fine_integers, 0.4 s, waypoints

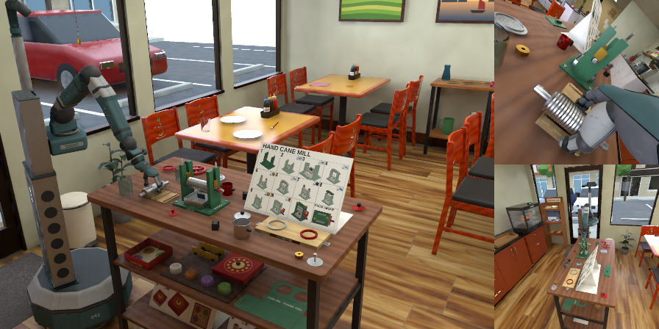R 298 -553 31, 1 0 -100, 37 -93 0, 55, tips 15 12 124, 24 82 125, 6 82 125. Base. Camera -363 -2388 878, 51 78 -36, 84 -55 -2
29842,-55344,3082,30841,5902,235,5520,1493,1157,12403,2372,8155,12535,606,8197,12504,0,0,0

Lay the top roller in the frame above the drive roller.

29835,-55339,3098,30843,5896,227,2579,1496,2666,12411,2378,7358,12547,605,7445,12521,-21,0,-2
